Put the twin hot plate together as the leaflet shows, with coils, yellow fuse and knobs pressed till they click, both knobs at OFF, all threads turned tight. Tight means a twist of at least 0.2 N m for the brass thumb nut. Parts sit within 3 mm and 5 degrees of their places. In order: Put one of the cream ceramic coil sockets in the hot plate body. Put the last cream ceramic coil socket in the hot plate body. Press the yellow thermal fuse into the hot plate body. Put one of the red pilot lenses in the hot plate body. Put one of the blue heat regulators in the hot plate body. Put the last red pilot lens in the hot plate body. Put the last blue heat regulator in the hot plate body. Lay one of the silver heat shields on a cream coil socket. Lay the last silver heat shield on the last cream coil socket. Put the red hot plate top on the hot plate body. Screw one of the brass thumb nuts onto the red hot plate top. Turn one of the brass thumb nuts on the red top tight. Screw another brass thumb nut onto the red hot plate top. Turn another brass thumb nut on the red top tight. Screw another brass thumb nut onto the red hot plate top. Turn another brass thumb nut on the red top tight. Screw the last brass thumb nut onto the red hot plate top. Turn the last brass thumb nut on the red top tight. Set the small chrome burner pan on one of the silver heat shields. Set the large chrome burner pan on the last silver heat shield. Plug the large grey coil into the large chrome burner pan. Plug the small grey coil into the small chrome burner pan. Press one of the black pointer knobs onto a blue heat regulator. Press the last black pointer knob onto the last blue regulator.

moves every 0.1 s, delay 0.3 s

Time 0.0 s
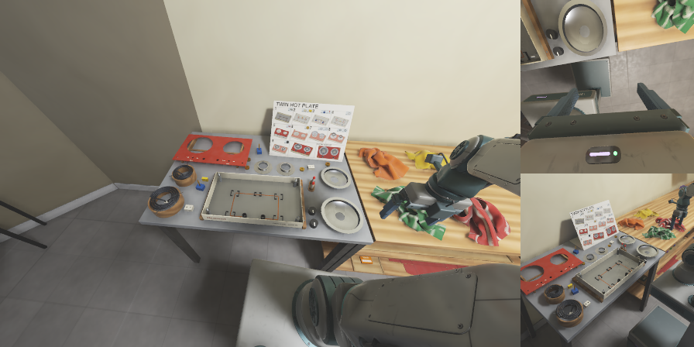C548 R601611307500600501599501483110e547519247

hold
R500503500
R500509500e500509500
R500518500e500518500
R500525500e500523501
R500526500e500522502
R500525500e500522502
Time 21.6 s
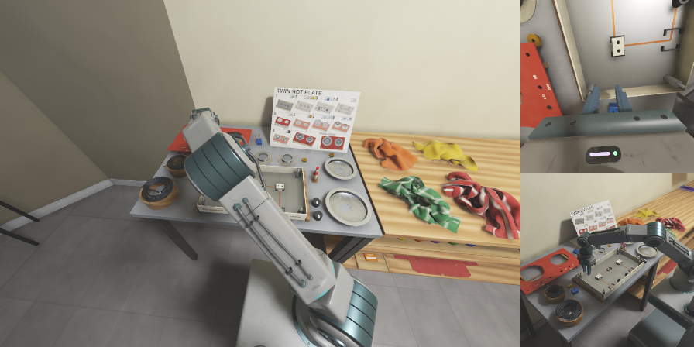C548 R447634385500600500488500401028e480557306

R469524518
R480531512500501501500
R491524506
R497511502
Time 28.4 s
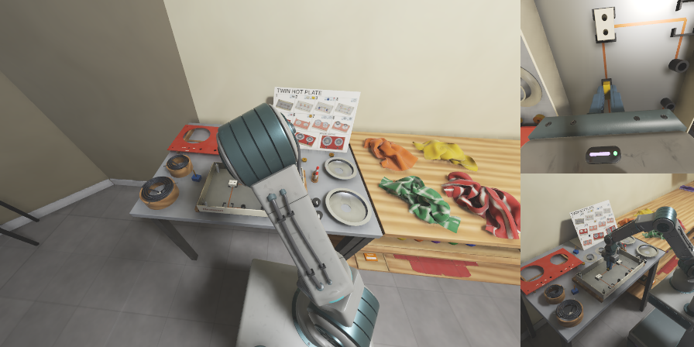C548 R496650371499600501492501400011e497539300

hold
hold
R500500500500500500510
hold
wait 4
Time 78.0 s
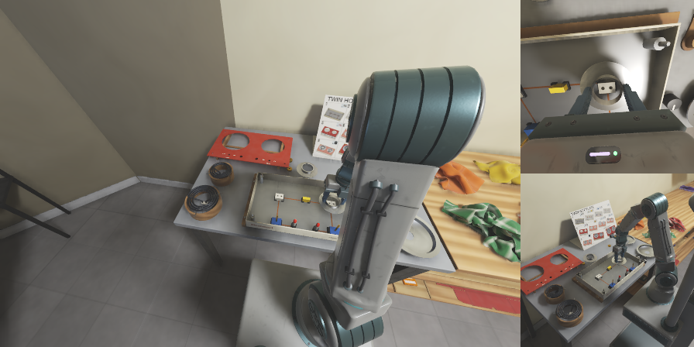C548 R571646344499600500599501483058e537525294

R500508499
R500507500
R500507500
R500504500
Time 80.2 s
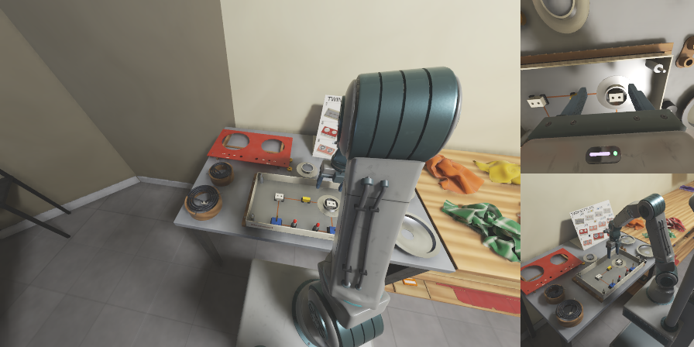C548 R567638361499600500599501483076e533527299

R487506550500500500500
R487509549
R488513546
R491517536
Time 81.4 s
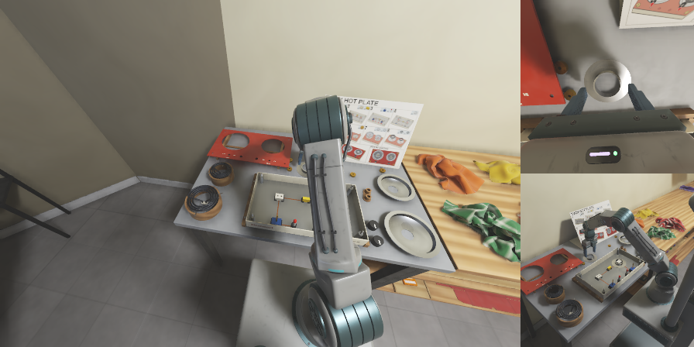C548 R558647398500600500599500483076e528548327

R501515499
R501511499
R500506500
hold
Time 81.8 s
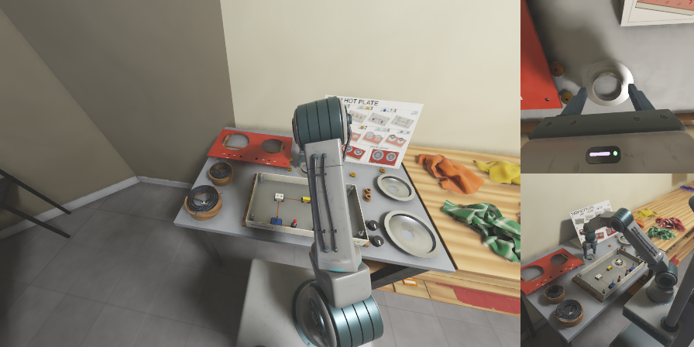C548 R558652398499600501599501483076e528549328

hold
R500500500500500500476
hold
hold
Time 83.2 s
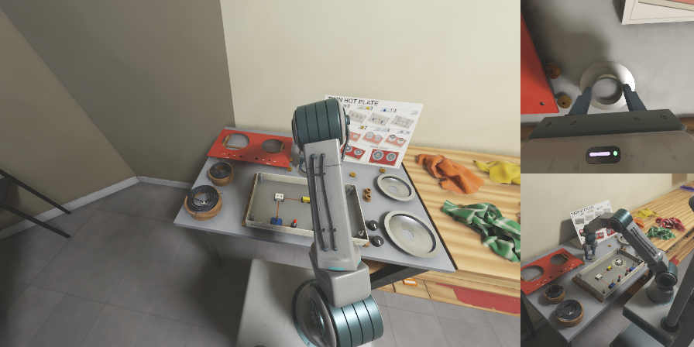C548 R558654398499600501599501483058e528550329

R478462474
R470471466
R466479461
R465487459
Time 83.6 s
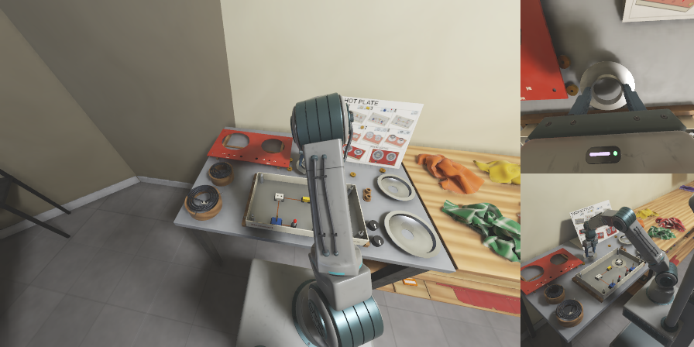C548 R554641393499600501599501483058e525541318

R464491459
R464495458
R464498458
R465505459e496487469
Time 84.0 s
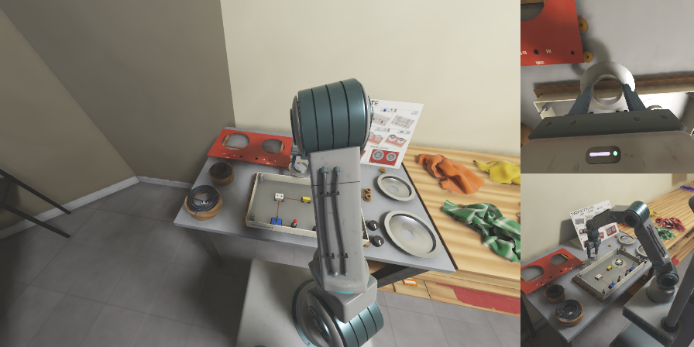C548 R540634377499600501599501483058e522530302

R467513462
R475524471
R485529482
R493523492
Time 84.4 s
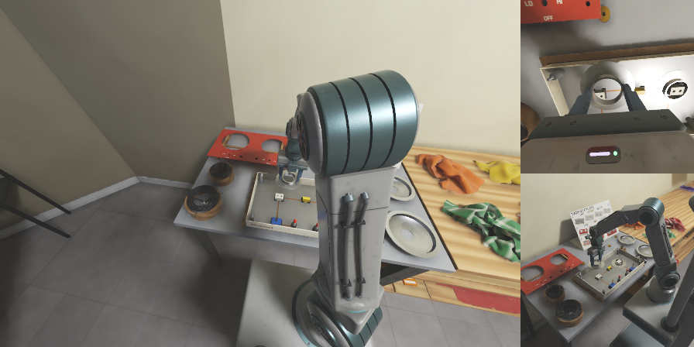C548 R525635361498600501599502483058e521525289

R498512498
R500503499500500500500
hold
hold
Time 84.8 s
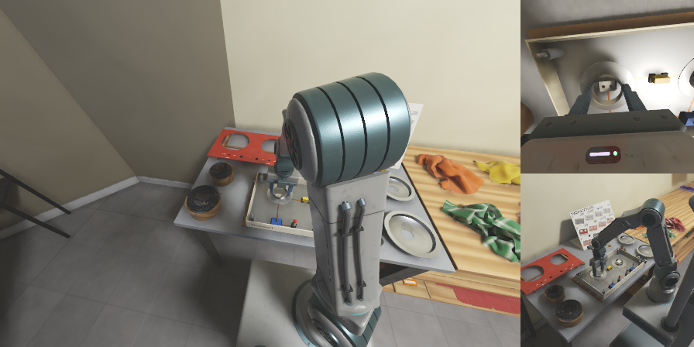C548 R519645354499600500599502483058e518526290

hold
R500505500
R500509500
R500510500
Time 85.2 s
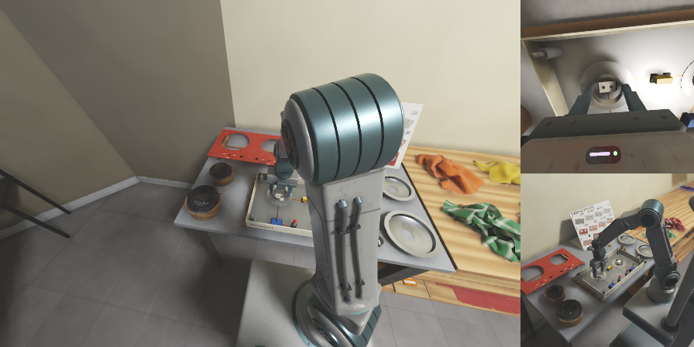C548 R519645354499600501599501483058e518526290

R501508500
R501508500
R500508500
hold
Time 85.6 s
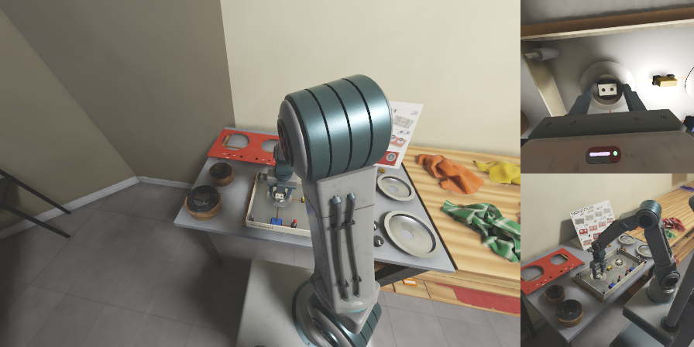C548 R519649354499600501599501483058e517528293

hold
hold
R500502500
R500503500500500500510
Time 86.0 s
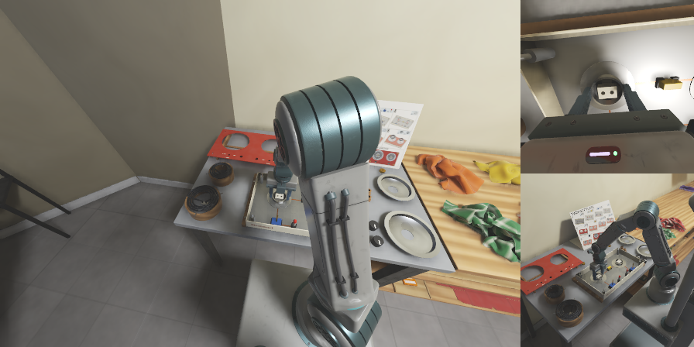C548 R519651354499600501599501483058e516528294

R500503500
hold
hold
hold
hold
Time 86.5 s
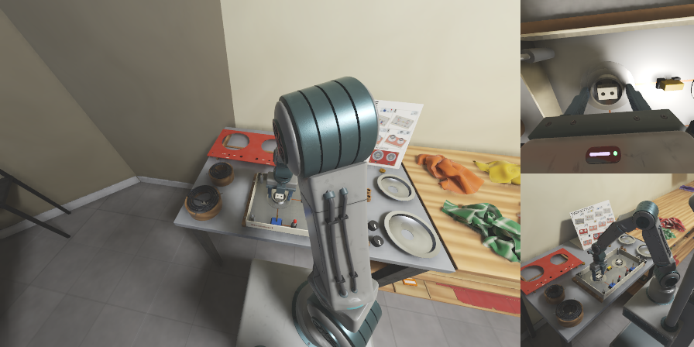C548 R519652354499600501599501483068e516529295

R500485501
R499470504
R495460517502500500500
R490463532503500499500
R485474546503500499500
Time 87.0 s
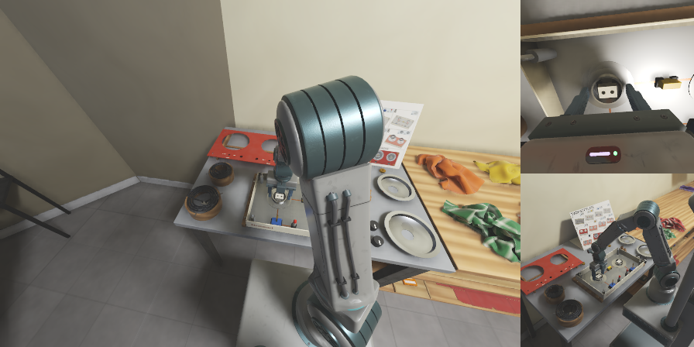C548 R519646354498600501599502483068e518527291

R483486553503501499500
R482495557504501499500e476522531
R482500557505501499522
R482504557505500499500
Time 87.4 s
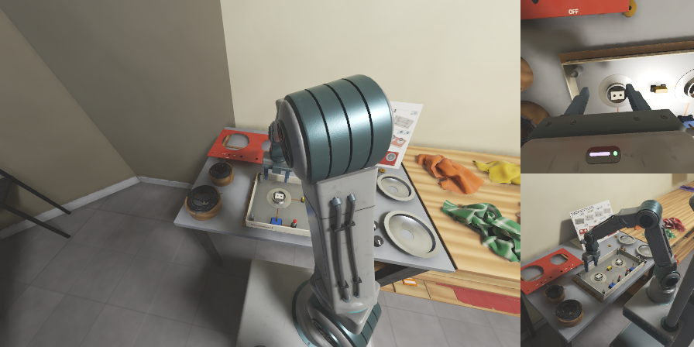C548 R514634371500600505598501483068e515529295

R483507557505500499500
R483508557505501500500
R482507557505501500500
R483507557505501499500
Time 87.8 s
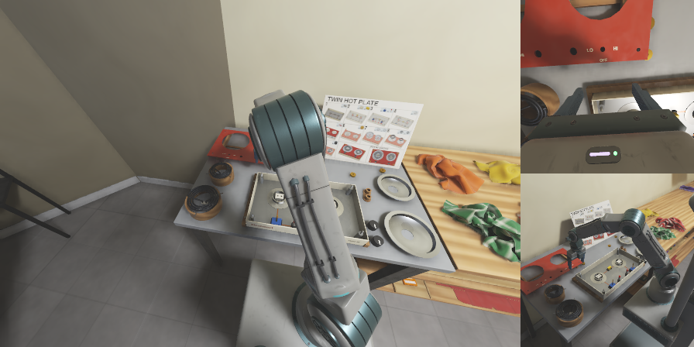C548 R507635395502599511598500482090e506540309

R483508558505501499500
R482508558505501500500
R483507557505500500500
R486506551505500500500
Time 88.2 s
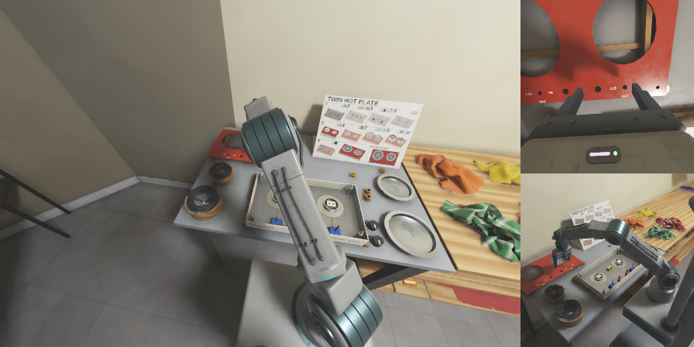C548 R500637418504598517598500480090e503556324

R488506542505501500500
R493504525
hold
R500498501
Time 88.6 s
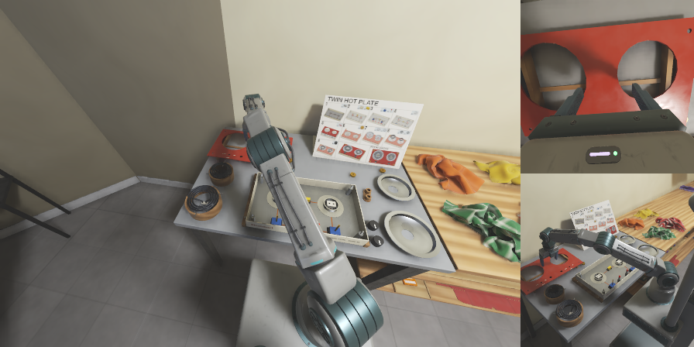C548 R494640439505597523598500480090e505577339

hold
R500501501
R501508500
R501516499501499499500
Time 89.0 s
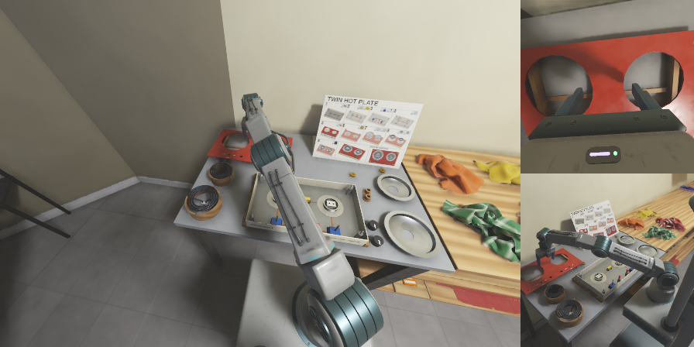C548 R493640441505597524598500479090e505581341

R500521498
R500519499
R501513500
R501507500
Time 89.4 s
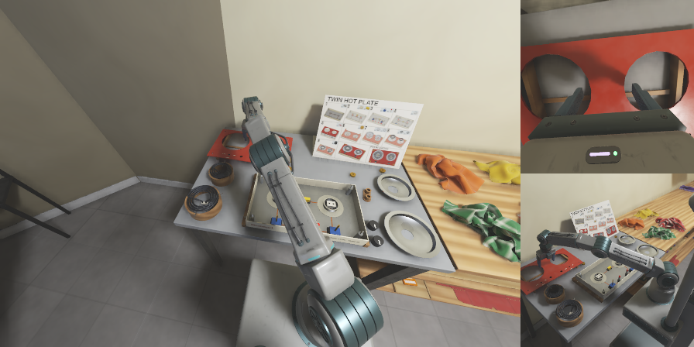C548 R493645441505597525598500480090e504581340

R500502500
hold
R500500500500500500460
R500499500500500500460
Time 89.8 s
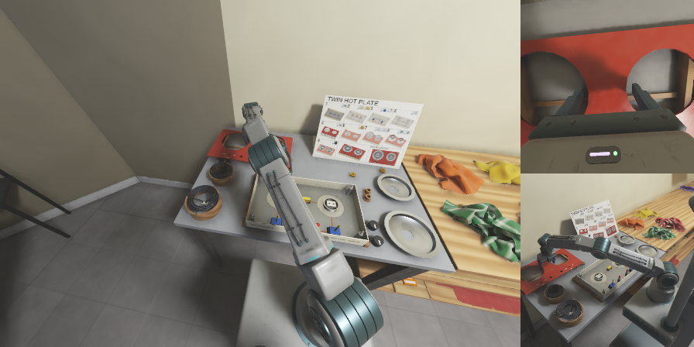C548 R493649441505597525598500480090e504582340

R500499500500500500460
R500499500500500500490
R500499500500500500490
R500499500500500500490
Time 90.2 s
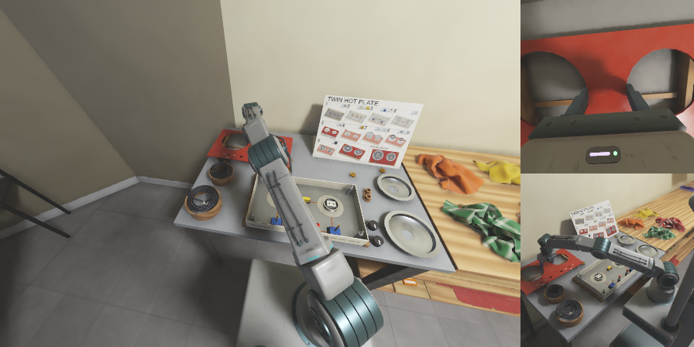C548 R493649441505597525598500480068e504582340

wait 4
R502484496
R506469490e497476488
R513459477
R521462463
R527471454
R529480450499500500500
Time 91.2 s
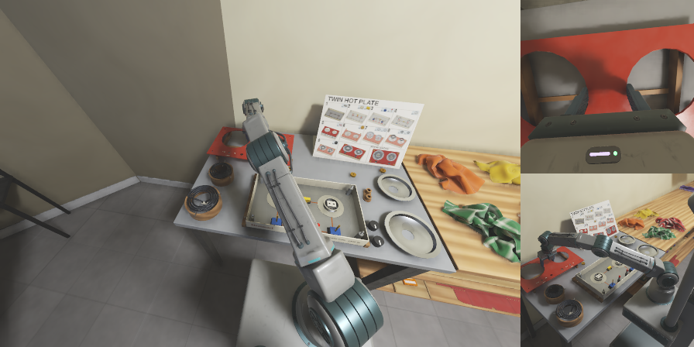C548 R496640437505597525598500481068e503572335

R530489448
R530492448499499500500
R530494448
R531496449
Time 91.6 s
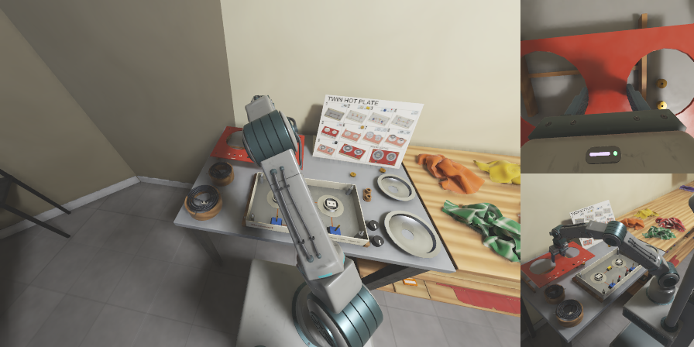C548 R507633417505596526598500481068e505549319

R530498449
R531498449e517474467
R530498448
R530498449499500500500
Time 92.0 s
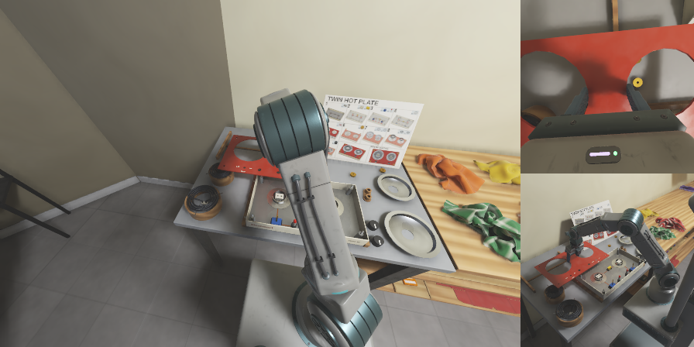C548 R519632396504596526598501482068e512535304

R531498449499499500500
R531498449
R531498449
R530498450
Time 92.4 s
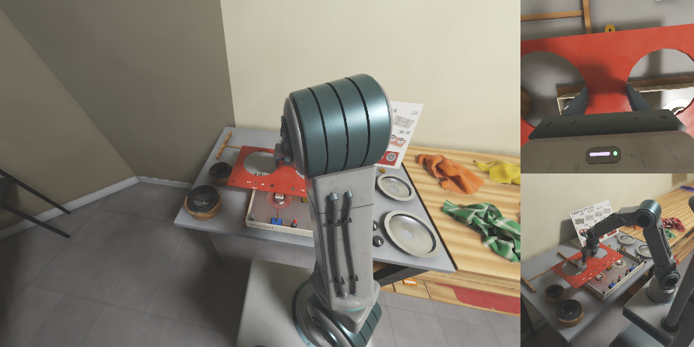C548 R531633375504596526599501483068e521525290

R528498454
R523498460499500500500
R514500476
R506501491
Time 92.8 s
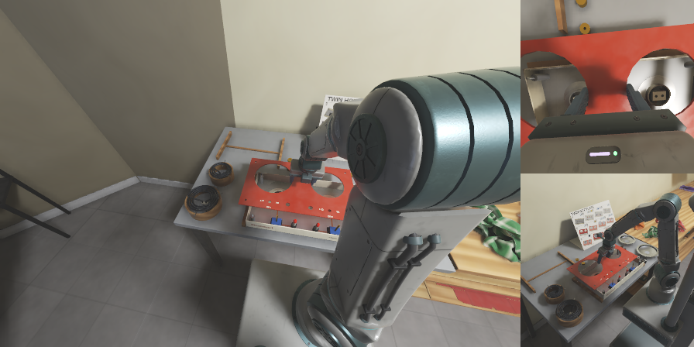C548 R543634355504597526599501483068e535519274

hold
R500499501
R500498500499500500500
hold
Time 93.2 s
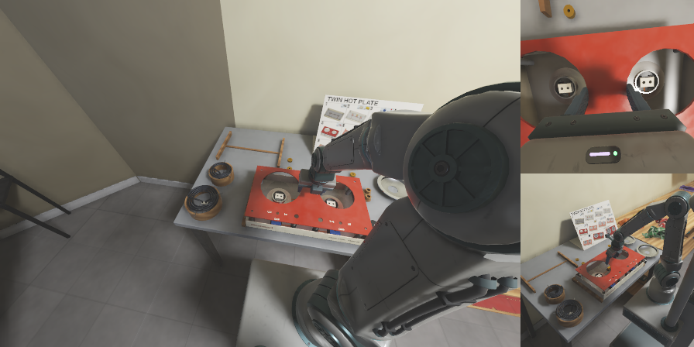C548 R547635349504597526599501483068e540519269

hold
R500501499499500501500
R501504498498500501500
R501506498
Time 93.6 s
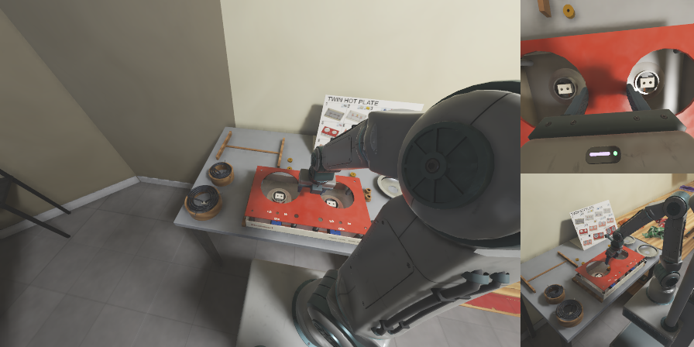C548 R547635349504597525599500483068e539519270

R501506499
R500506499
R500507499
R500507499
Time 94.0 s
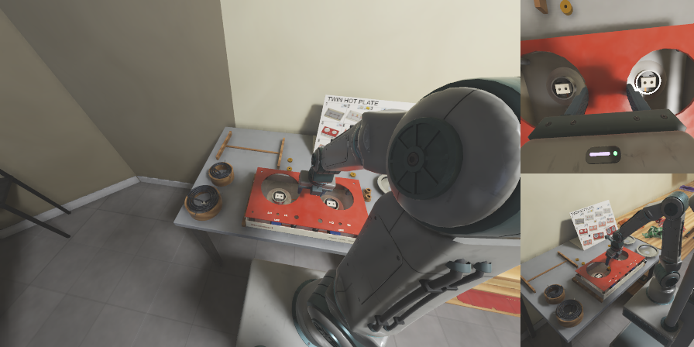C548 R547638349503597524599501483068e537519273

R500506499
R500503499
hold
hold
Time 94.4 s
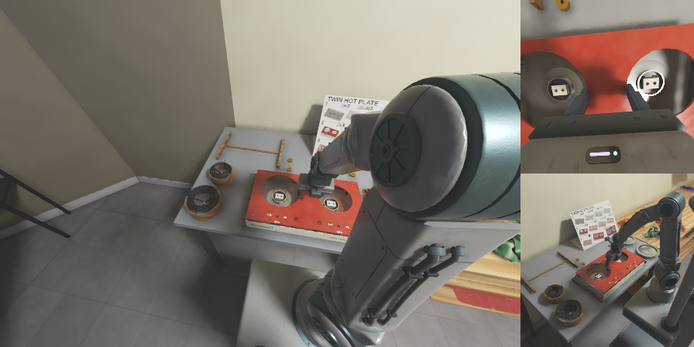C548 R547641348503597524599501484068e535520276

hold
R500502500
R500508500500500500513
hold
hold
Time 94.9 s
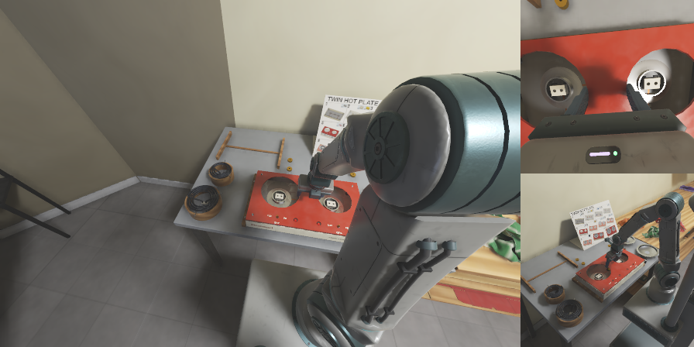C548 R547642349503597524599501484068e534520277

hold
hold
R500501500
hold
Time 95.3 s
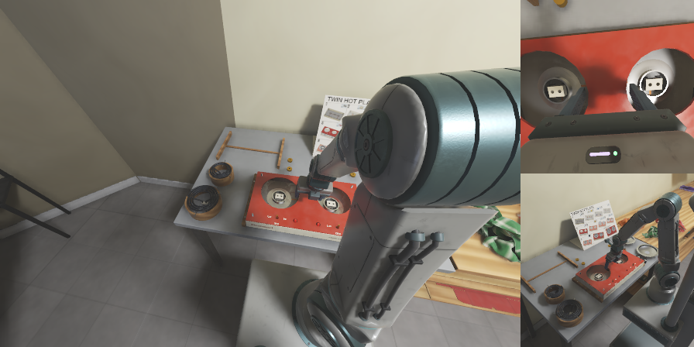C548 R547643349503597524599501484081e533520279

hold
hold
R500487501500499500500
R498476505499496499500
R495474519497483497500
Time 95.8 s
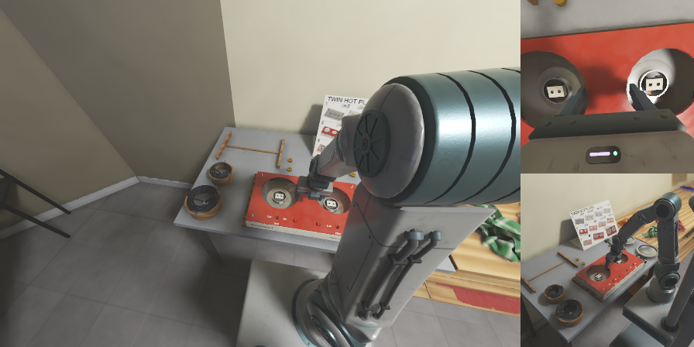C548 R547644349503597524599501484081e533520279

R491482535494470494460
R489491545492463493500e475511538
R488497545492461494500e476515544
R489500545492460496500e482518546
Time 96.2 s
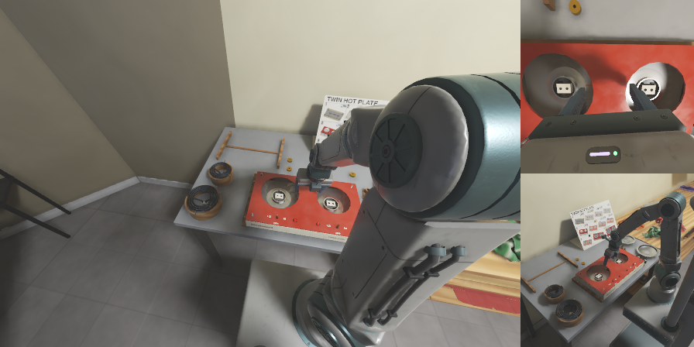C548 R545635356503598521600496506060e533520279

R489502545492459497500
R489505545493459497500
R489508545494460498500
R489515544494461499500
